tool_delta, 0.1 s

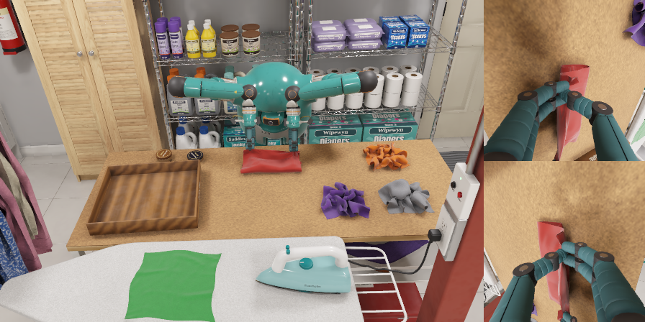R -21 1026 1536, -3 91 -40, 4 40 91, 0, tips 0 -4 143, 12 4 145, -12 5 145. L 168 1032 1516, -1 92 -40, -4 -40 -91, 0, tips 0 0 142, 12 -1 144, -12 -1 145. Base. Camera 1102, -3 58 81, 100 5 0

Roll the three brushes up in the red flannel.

R500513509502500500500t500516491i500487493m500487494 L500487508498500500500t500486492i500513493m500512494 B500500500
